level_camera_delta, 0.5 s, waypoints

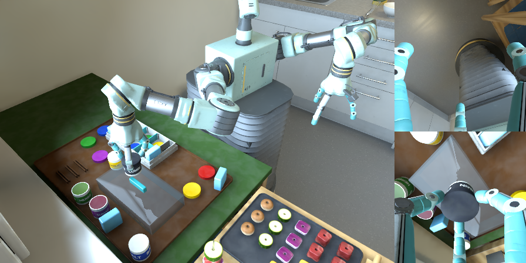R -220 628 642, -5 100 0, 94 5 -34, 53, tips 0 -35 146, 29 16 146, -32 16 146. L 449 601 832, 0 100 0, -77 0 -64, 142, tips 0 82 147, 71 -41 147, -71 -41 147. Base. Camera 1547, -1 63 77, 100 2 0

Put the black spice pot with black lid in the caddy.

R508508640501527500484t500509498i488494496m514493496 L500501500500500500500 B500501500
